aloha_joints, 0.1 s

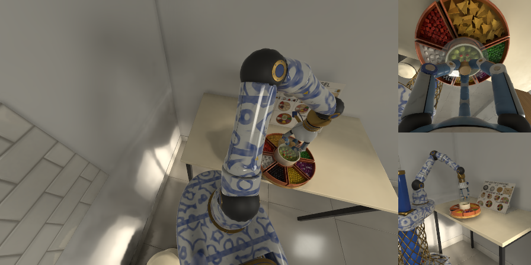R joints 15 38 -67 114 45 54 23, 229 -388 174, 2 -6 -100, -60 -80 3, 19, tips 0 -18 145, 15 9 145, -15 9 146. Torso joints 582. Base. Camera 9 131 775, 55 -16 -82, -27 -96 0
[0.260, 0.658, -1.161, 1.996, 0.781, 0.936, 0.398, 0.13, 0.000, -0.018, 0.145, 0.015, 0.009, 0.145, -0.015, 0.009, 0.146, 0.582, 0.000, 0.000, 0.000]

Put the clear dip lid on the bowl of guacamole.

[0.275, 0.651, -1.175, 2.017, 0.772, 0.921, 0.390, 0.03, 0.000, -0.007, 0.140, 0.001, 0.002, 0.138, -0.001, 0.001, 0.138, 0.582, 0.000, 0.000, 0.000]
